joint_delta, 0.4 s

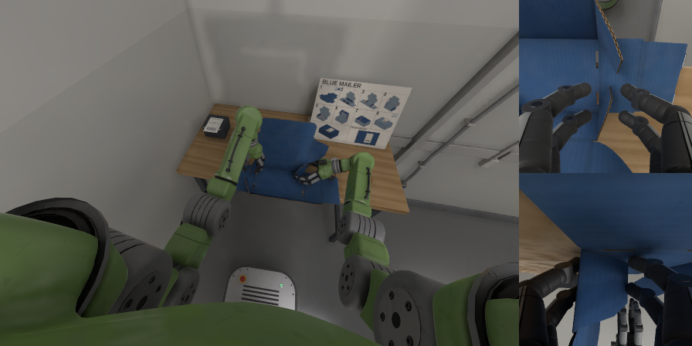R joints 15 19 28 41 98 -120 -149, 584 -115 901, 8 84 -54, -100 6 -4, 50, tips 18 -32 147, 18 34 146, -18 32 147, -18 -32 147. L joints -11 -1 74 38 57 -145 -24, 533 108 973, 0 0 -100, 4 100 0, 33, tips 18 24 147, 18 -24 147, -18 -24 147, -18 25 146. Torso joints 743. Base. Head 8 56. Camera 96 10 1579, 56 8 -83, 14 -99 0

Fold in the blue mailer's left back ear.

R498498476506476532449484t500500500i500490501m500500500r500503500 L504475445546453564456501t500500500i500500500m500500500r500501500 T498 B500500500
